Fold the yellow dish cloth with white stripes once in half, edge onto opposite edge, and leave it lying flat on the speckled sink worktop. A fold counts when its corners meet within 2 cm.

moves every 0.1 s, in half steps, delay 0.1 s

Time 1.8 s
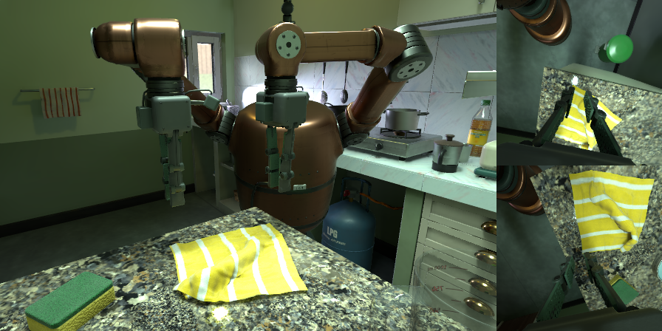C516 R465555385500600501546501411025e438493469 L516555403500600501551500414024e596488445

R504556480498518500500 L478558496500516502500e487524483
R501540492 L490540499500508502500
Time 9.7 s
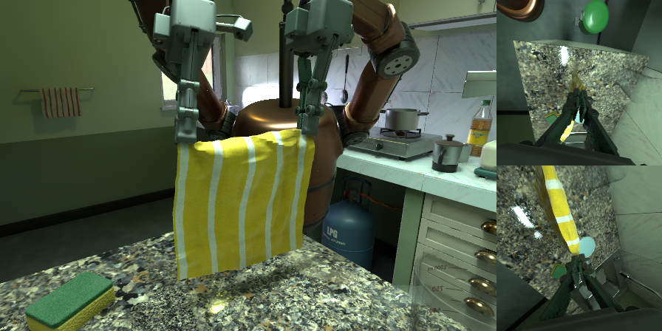C516 R479518353500587450537453420002e454488465 L525518372490597478544484412002e590485447

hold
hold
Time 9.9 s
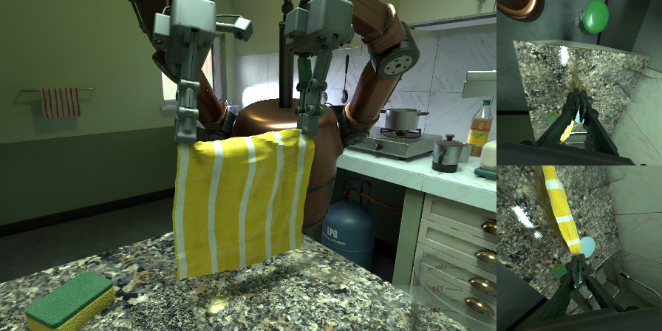C516 R479518353500587450537453420002e454488465 L525518372490597478544484412002e590485447

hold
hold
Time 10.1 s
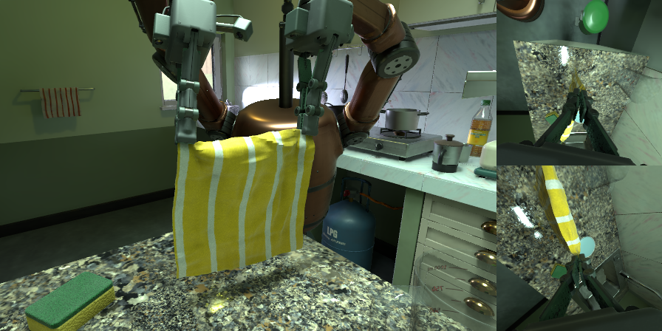C516 R479518353500587450537453420002e454488465 L525518372490597478544484412002e590485447

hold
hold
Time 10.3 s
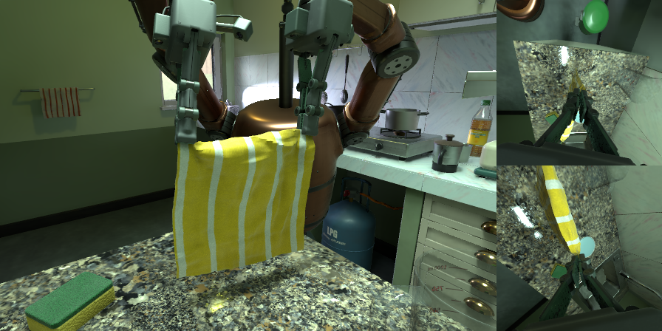C516 R479518353500587450537453420002e454488465 L525518372490597478544484412002e590485447

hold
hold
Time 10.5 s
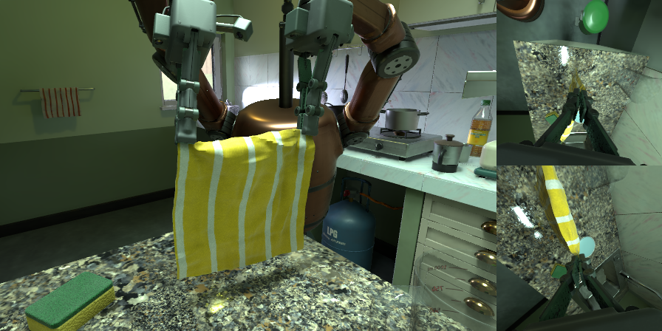C516 R479518353500587450537453420002e454488465 L525518372490597478544484412002e590485447

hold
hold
